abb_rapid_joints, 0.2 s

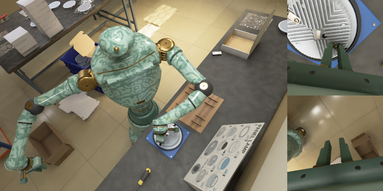R joints 22 89 -36 61 124 -85 168, 313 -716 98, 0 -1 -100, 11 -99 0, 20. L joints 88 18 -106 100 103 -87 -16, 419 40 59, 2 -1 -100, 81 -59 2, 14. Torso joints 348. Base. Camera 758 -32 1087, -56 6 -83, 34 93 -17
T_ROB_R: MoveAbsJ [21.7,89.2,-36.2,61.5,123.8,-84.6,168.4], vmax, fine, tool0;
T_ROB_R: g_MoveTo 20.1;
T_ROB_L: MoveAbsJ [87.8,18.1,-105.5,99.9,102.9,-87.2,-15.6], vmax, fine, tool0;
T_ROB_L: g_MoveTo 13.5;
Set_torso [348.0];
Set_base [0.0,0.0,0.0];

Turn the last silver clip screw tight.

T_ROB_L: MoveAbsJ [89.4,17.6,-107.5,99.4,104.0,-84.9,10.3], vmax, fine, tool0;
Set_base [0.0,-0.1,0.0];
